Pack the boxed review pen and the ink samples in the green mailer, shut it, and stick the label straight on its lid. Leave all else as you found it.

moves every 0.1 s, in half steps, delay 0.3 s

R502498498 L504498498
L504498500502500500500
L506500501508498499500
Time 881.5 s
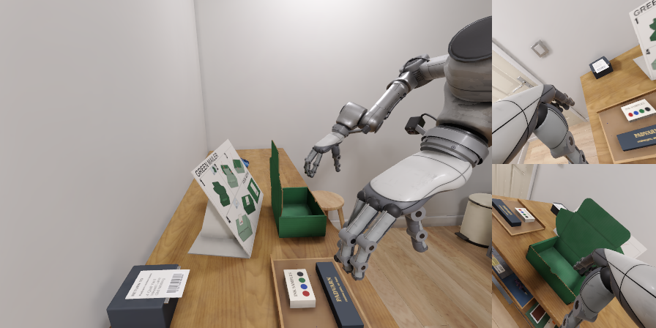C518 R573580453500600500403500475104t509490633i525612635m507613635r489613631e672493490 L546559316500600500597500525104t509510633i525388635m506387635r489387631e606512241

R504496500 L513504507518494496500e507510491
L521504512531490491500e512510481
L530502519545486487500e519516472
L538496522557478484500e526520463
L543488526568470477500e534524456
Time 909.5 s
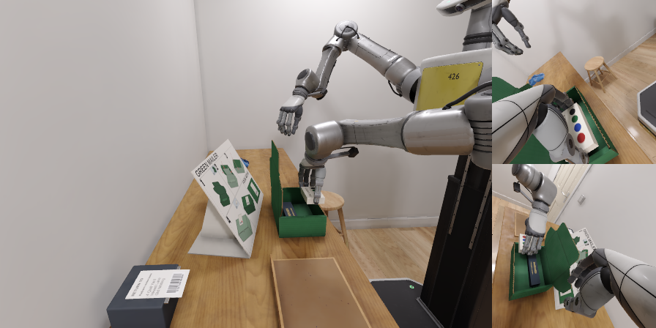C518 R545546485492600500429494430026t515529634i525572635m506572635r489572631e621448552 L552586423500600499500499400084t511499634i525398636m507397635r489398631e585517320

Lt499482501i499510501
Lt499482501
Lt499482501
L502500498t499482500
Lt499482500
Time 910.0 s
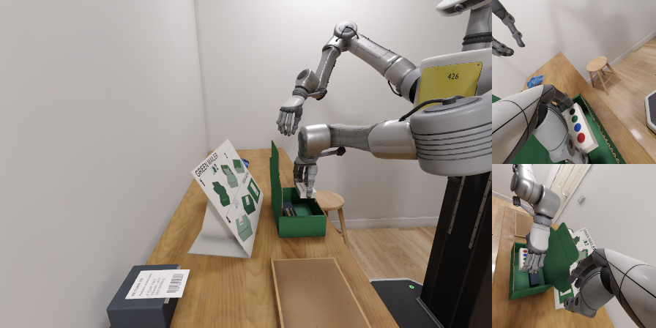C518 R545546485492600500429494430026t515529634i525572635m506572635r489572631e621448552 L552590437500600499499499400084t511499634i525398636m507397635r489398631e580522332

L502506498t499482500
L504516498t499482500
L504534500t499482500
L504552500t499482500
L504564498t499482500
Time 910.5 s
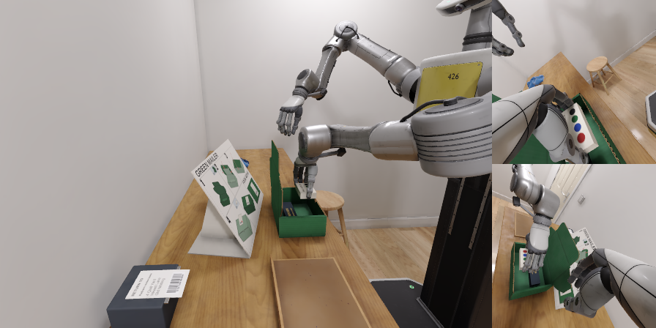C518 R545546485492600500429494430026t515529634i525572635m506572635r489572631e621448552 L552590437500600499499499400084t511498634i524398636m507397635r489398631e580523332

L504568498t499482500
L502560500t499482500
L502550498t499482500
L500538498t499482501
L498528498t499482501
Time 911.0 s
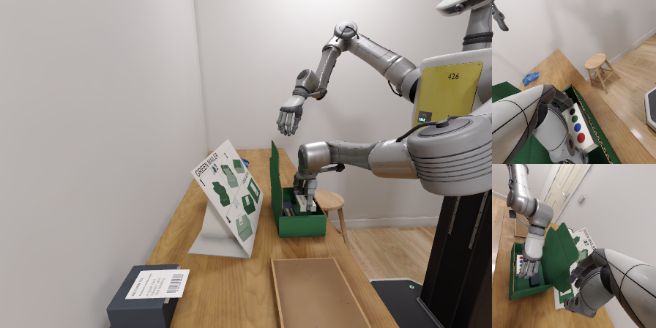C518 R545546485492600500429494430026t515529634i525572635m506572635r489572631e621448552 L552604437500600500499500400084t511498634i524398636m507397635r489398631e581532333

L494518500t499491501i500505501m500502500r500502500
L494510500t500500499i500499500m500500501r500499500
L496502500m500499500
Lt500501500i500499500m500499500r500499500
L500498498i500499500m500499499r500499500
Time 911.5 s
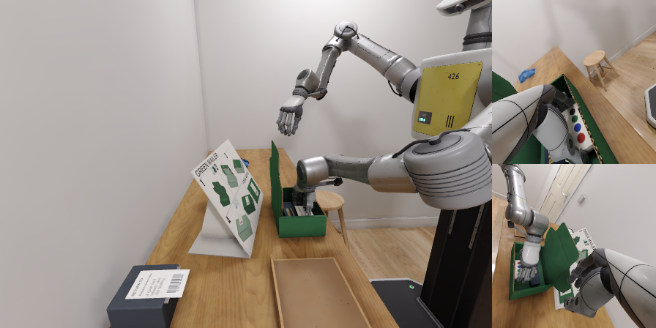C518 R545546485491600500429494430026t515529634i525572635m506572635r489572631e621448552 L551614437500600499499499400085t510499634i524398636m507397635r489398631e583537336

Lt500500501i500499500m500499500r500499500
Lt499504500i500496500m500495500r500495500
Lt499505500i500495500r500494500
hold
L504498498t500502500r500498500
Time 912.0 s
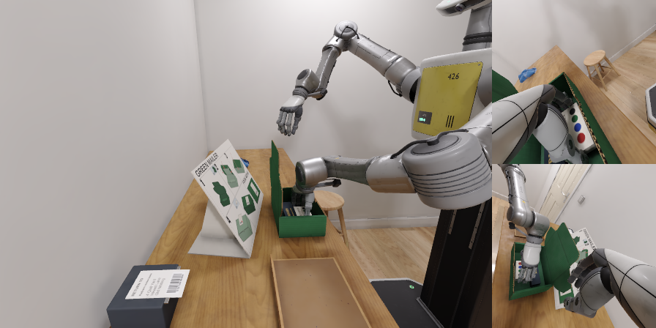C518 R545546485492600500429494430026t515529634i525572635m506572635r489572631e621448552 L550615437500600500499500400089t510501634i525396636m507395635r489396631e582538336

hold
hold
hold
R496492488500504500500 L502490498
R488486476498512502500e484510494 L502476498t500499500i500499500m500501500r500502500e492482498
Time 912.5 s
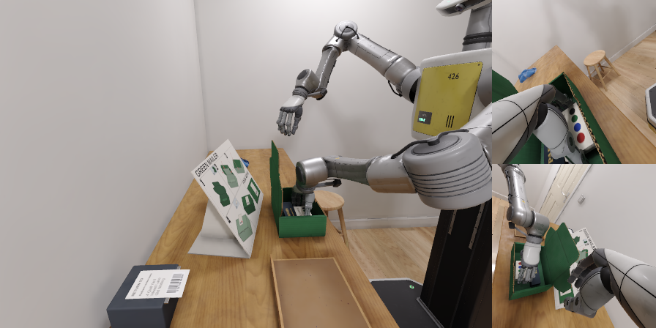C518 R545546485492600500429494430026t515529634i525572635m506572635r489572631e621448552 L550615437500600500499500400099t509507634i525391636m507391635r489390631e583538336

R476474456498522502500e474526500 L500456496t501496500i500502500m500505500r500506500e490468494
R467468440498532502500e460550506 L502438494t501493500i500506500m500508500r500509500
R469466438498534500500e452568510 L502422486t502491500i500508499m500511500r500510500
R482474460498522502500e466558510 L500418480502500500500t502490500m500511500r500510500
R494486486498510502500e484530506 L500446486t502490500i500505499m500511500r500511500
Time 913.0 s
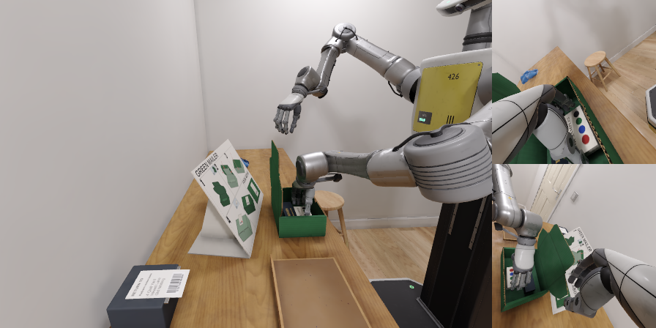C518 R541543479491600500422493438026t515529634i525572635m506572635r489572631e618450552 L550608437499600500500500400094t510504634i525393637m507394635r489394631e582534335

L504478496t502490500i500507500m500511500r500511500
L504496500t502490500i500509500m500511500r500511500
Lt502490500i500511500m500511500r500511500
Lt502490500i500511500m500511500r500511500
Lt501491500i500511500m500505500r500505500
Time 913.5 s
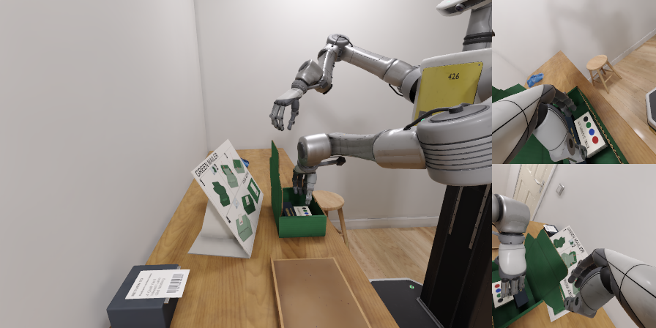C518 R538539472491600500414492450026t515529634i525572635m506572635r489572631e612460554 L550595434499600500500500400065t512489634i525404636m507411635r489411631e581525330

R504498498 Lt501497500i500511500m500505500r500504500
Lt500497500i500505500m500502500
R504498498 Lt500501500m500501500
Lt500495499i500502499m500502499
Lt500499500i500502500m500501500
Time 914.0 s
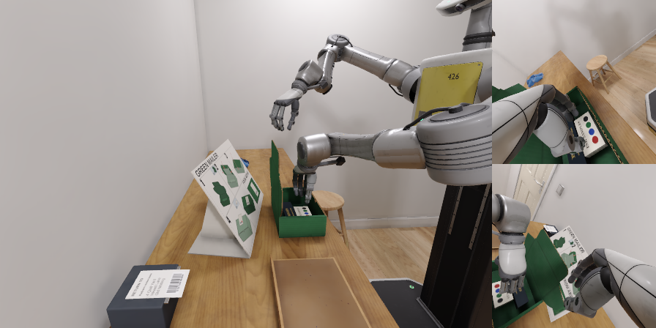C518 R537539472491600500414492450026t515529634i525572635m506572635r489572631e612460554 L550596434499600500500500400038t514477634i525421636m507423636r489422631e581525330

R502498498 Lt500497500m500501500
R502496500 Lt500493499i500504500m500502500
R502494508502500502500 Lt500499500i500501500m500499500
R500488520504502504500 Lt500501500m500499500
R496480536506504504500
R495470552508506506500e528478510
R497462568510510508500e538474514
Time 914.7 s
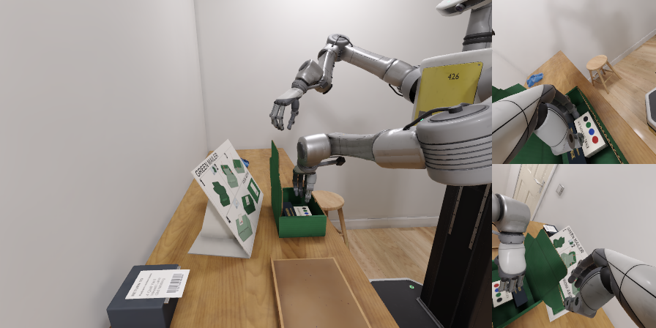C518 R537538473490599501414492450026t515529634i525572635m506572635r489572631e612460554 L550596434499600500500500400030t515471634i524426635m507425635r489423631e581525330

R499454582512512510500e546474520
R501450594514514510500e554476525
R505446602514514510500e560478527
R513446608514516508500e568484531
R521446612512518508500e572492533
